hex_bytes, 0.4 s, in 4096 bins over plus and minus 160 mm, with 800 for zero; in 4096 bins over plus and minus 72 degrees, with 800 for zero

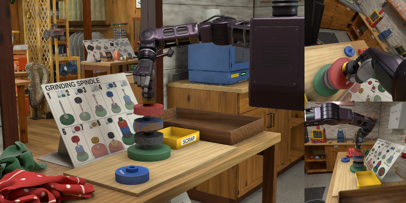R -19 236 1524, -1 100 0, -19 -1 -98, 25, tips 14 13 104, 11 65 105, 5 38 53, -9 36 47, -18 35 43. Base. Camera 1325, 0 17 99, 100 2 0

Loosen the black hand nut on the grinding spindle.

8077FC7FF8048007FA8987F57A980180B8748028007EA8538037F08427FA7F0831800800800
